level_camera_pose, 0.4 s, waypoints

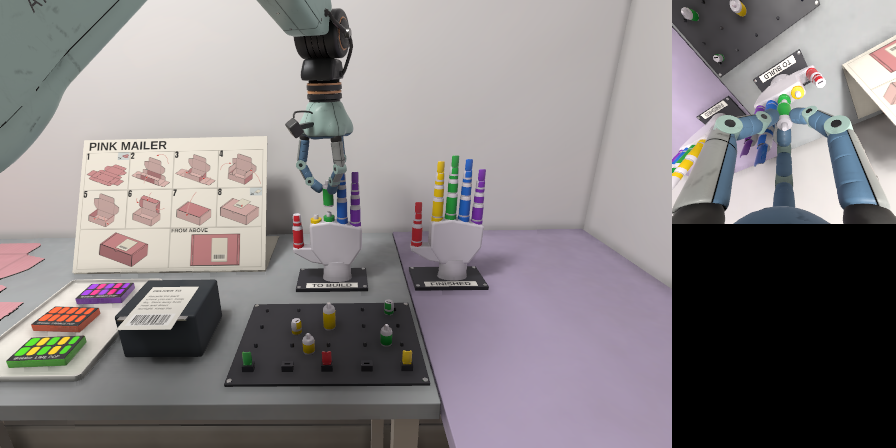R -20 198 716, 0 100 1, -47 0 88, 14, tips 0 -15 146, 14 8 146, -13 7 147. Base. Camera 400, -1 36 93, 100 3 0
R495549429500600501453500588014t500500500i500500500m500500500 B500500500

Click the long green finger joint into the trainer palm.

R495553429500600501453500588000t500522488i473484480m527483479
